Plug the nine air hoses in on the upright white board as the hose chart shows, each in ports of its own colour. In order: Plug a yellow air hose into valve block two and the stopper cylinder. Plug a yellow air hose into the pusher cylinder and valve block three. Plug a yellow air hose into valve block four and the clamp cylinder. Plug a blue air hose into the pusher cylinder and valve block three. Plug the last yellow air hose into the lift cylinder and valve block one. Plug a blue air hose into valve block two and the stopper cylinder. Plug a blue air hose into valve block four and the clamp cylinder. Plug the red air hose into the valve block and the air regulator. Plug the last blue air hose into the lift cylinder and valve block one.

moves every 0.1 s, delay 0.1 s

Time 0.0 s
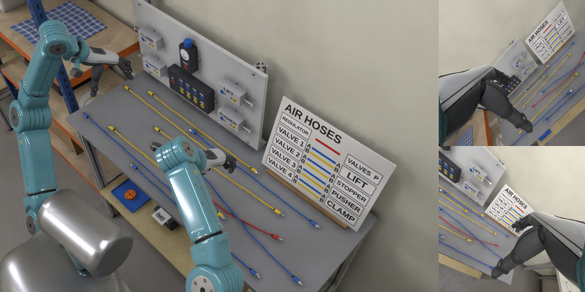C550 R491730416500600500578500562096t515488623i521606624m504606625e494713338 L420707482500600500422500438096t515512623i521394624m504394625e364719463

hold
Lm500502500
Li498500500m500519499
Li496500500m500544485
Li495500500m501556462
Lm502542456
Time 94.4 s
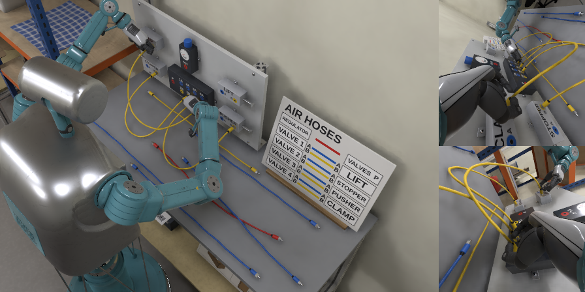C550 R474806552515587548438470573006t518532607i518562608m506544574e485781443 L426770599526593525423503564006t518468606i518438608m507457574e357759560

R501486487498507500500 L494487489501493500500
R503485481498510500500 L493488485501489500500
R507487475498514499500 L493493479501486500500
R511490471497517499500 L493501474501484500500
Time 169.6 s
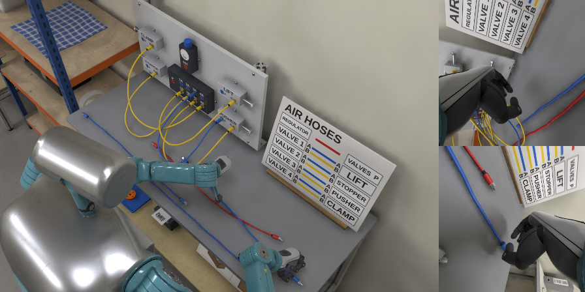C550 R556828390536588469574494567006t518532606i518562608m506543574e521777316 L493809479471588537430507429005t517468606i518438608m506457574e422786464

R500514500500499499500
R500510500
R500506500
hold
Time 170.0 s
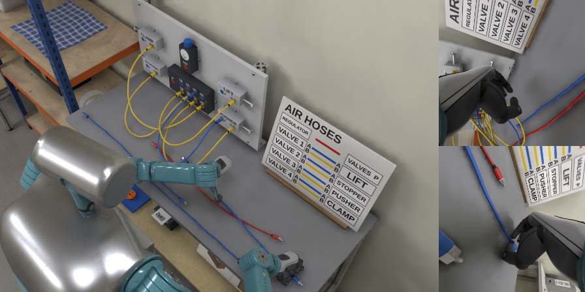C550 R556834390537588469573493568006t518532606i518562608m506543574e520779316 L493809479471588537430507429005t517468606i518438608m506457574e422786464

hold
R500502500t501500501
hold
hold
Rt501504501i501495500
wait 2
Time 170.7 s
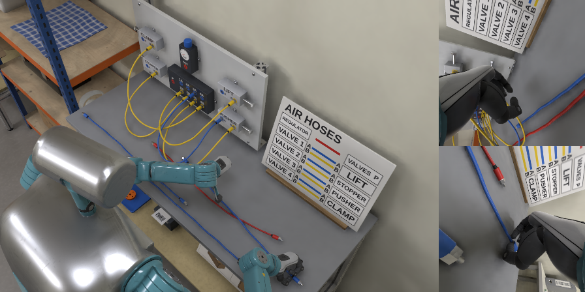C550 R556834390537588469573493568003t517534606i518560608m506543574e520779316 L493809479471588537430507429005t517468606i518438608m506457574e422786464

Ri500495500
hold
Rt501498500i500495500
Rt501500499i501498499
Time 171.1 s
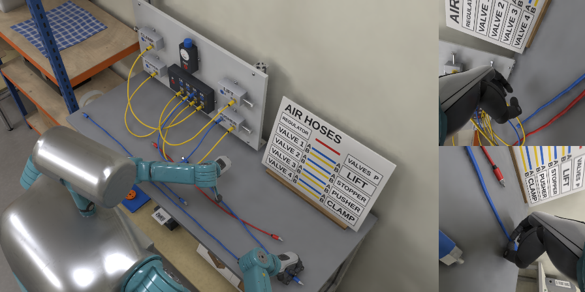C550 R556834390537588470573493568000t517536606i519556608m506543574e520779316 L493809479471588537430507429005t517468606i518438608m506457574e422786464

Rt501505497i501494497m500500497
Rt502510496i502491495
Rt501510496m500500497
R499501500m500500497
